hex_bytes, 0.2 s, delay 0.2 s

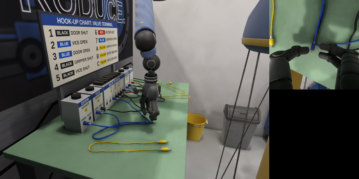R 72 395 721, -1 100 0, -29 0 96, 27, tips 0 -25 158, 15 24 160, -15 25 160. Base. Camera 1287, 0 33 94, 100 0 0

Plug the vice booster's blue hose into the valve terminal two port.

8297E68C2800800800D1C800800800800800800800800800800800800
